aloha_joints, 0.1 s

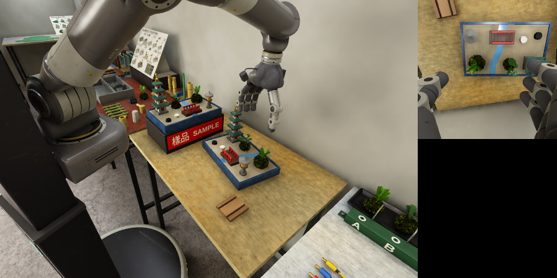R joints 85 48 65 92 -70 90 -95, 468 -380 238, -7 5 -100, 55 83 0, 124, tips 0 -76 176, 30 70 178, 0 70 178, -30 71 178. Torso joints 782. Base. Camera -175 -585 581, 70 44 -56, 54 -84 0
[1.484, 0.831, 1.137, 1.600, -1.216, 1.572, -1.652, 0.81, 0.000, -0.076, 0.176, 0.030, 0.070, 0.178, 0.000, 0.070, 0.178, -0.030, 0.071, 0.178, 0.782, 0.000, 0.000, 0.000]

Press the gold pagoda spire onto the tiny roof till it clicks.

[1.500, 0.856, 1.128, 1.624, -1.227, 1.499, -1.634, 0.70, 0.000, -0.069, 0.176, 0.030, 0.058, 0.178, 0.000, 0.059, 0.178, -0.030, 0.059, 0.178, 0.782, 0.000, 0.000, 0.000]
